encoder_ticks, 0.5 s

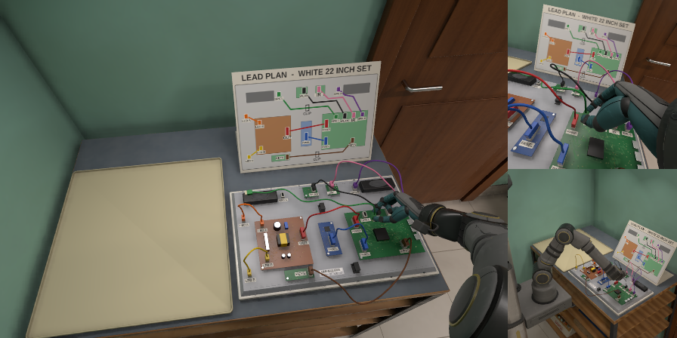R joints 27 24 -19 113 75 54 -73, 457 -165 960, 11 55 -83, 98 -19 0, 2, tips 13 30 104, 13 50 105, 5 38 52. Torso joints 556. Base. Camera 161 167 1601, 58 -7 -81, -12 -99 0
2353,2317,1834,3330,2897,2665,1217,2,13,30,104,13,50,105,5,38,52,556,0,0,2048

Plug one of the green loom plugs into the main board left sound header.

2382,2449,1864,3246,2941,2704,1174,0,14,41,100,15,40,101,5,37,53,556,0,0,2048
